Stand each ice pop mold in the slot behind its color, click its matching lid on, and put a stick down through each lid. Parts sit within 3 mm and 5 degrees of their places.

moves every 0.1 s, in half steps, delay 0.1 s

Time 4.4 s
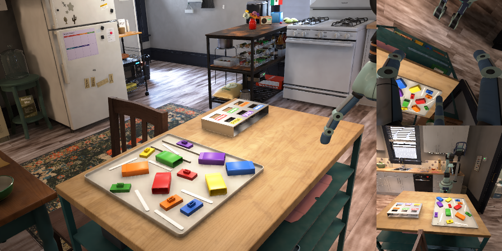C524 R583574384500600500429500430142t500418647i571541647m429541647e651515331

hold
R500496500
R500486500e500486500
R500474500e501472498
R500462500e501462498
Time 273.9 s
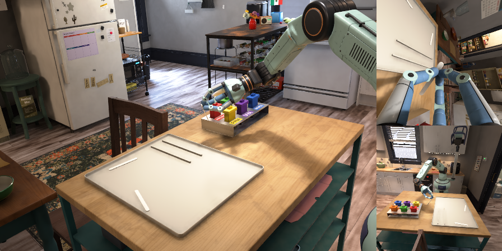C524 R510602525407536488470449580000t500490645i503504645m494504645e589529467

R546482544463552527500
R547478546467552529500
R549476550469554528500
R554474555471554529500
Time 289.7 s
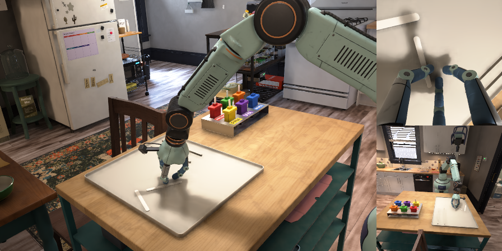C524 R477639467478594526536483592024t500477649i515509646m483509647e549522425

R500470500t500503498
R500472500t500506498
R500482500t500506498
R500490500t500503499
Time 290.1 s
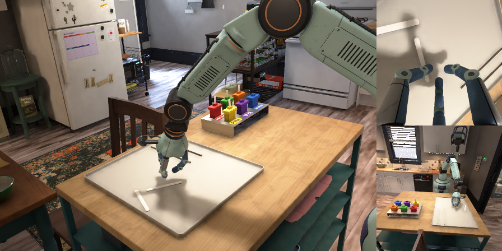C524 R477633468478594527536483592025t500478647i517510646m482510647e551518424

hold
hold
hold
R473492482490524497500
R445482463479548492500
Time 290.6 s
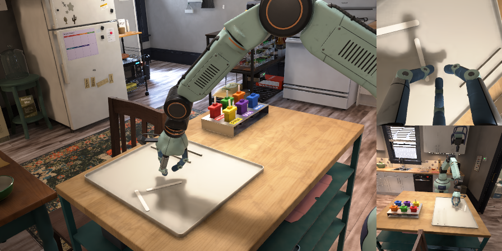C524 R477632468478594527536483592024t500480646i517510647m482510647e551517424

R435482457471562490500
R437486458468568491500
R442492461470566492500
R447498464475558492500
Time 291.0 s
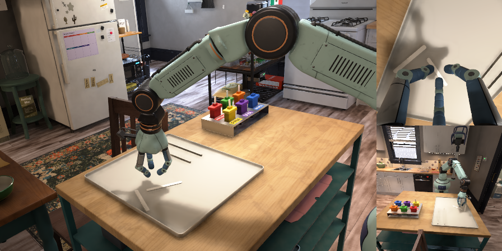C524 R465628459493599514571495570024t500480646i517510646m482510647e542530422

R460512474482540494500
R475524483489522498500
R486522492496510500500
R493512496497504501500
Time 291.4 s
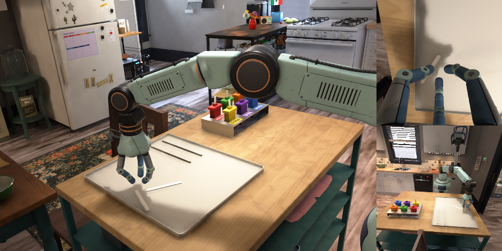C524 R456631452500600501589499545024t500480646i517510646m482510647e535549422

R498504499
hold
hold
hold
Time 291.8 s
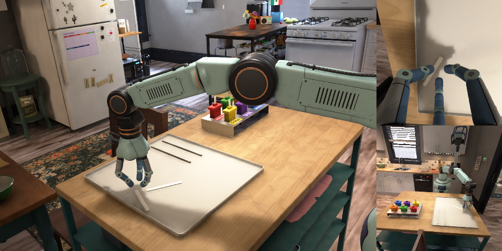C524 R455632452500600500590500544024t500480646i517510647m482510647e535552422

R498522499501500498500
R497544498502500497500
R497550498
R498540499
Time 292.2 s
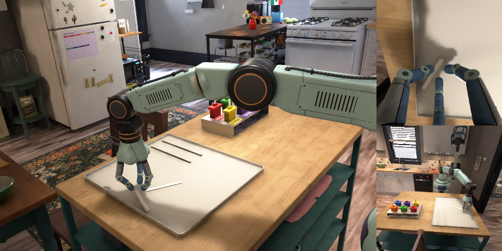C524 R455637452501600500590499544024t500480646i517510646m482510647e534557422

R500522500
hold
Rt500504500i496498500m504498500
hold
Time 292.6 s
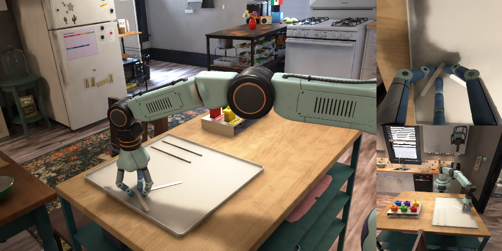C524 R455641452501600501590499544024t500480646i517510646m483510646e533560422

Ri496498500
Rt500504500i496498500m504498500
Ri496498500m504498500
Rt500503501
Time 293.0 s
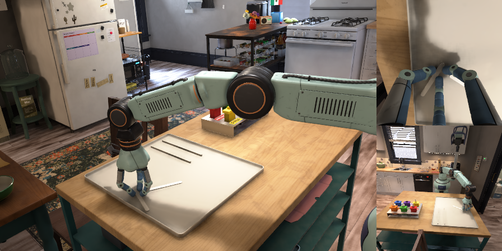C524 R454641452501600501590499544015t500484646i513508646m487508646e533560422

Rt500503501i496498501m503498501
Rt500504501m503498501
Rt500499500i496497500m504497500
R504512500499500497500i500500499m505497500
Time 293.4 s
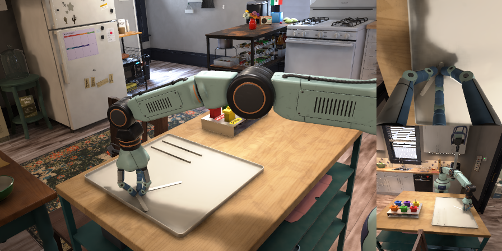C524 R454641452500600501590499544008t500487647i510506647m490506647e533560422

Rm505497499
Rt500502499i498499499m502499499
R500512500t500513494i484491491m514492490
Rt500524486i471483478m526485477
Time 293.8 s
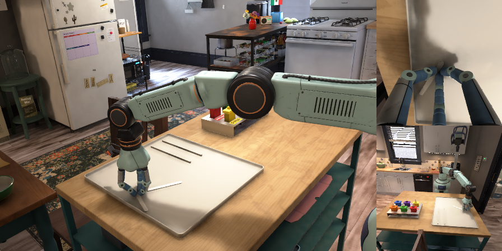C524 R455641451501600500590499544005t500486646i509505646m494504647e533560422

Rt500528481i466480467m533480466
Rm532480467
R502504501
R502492501
R500476500
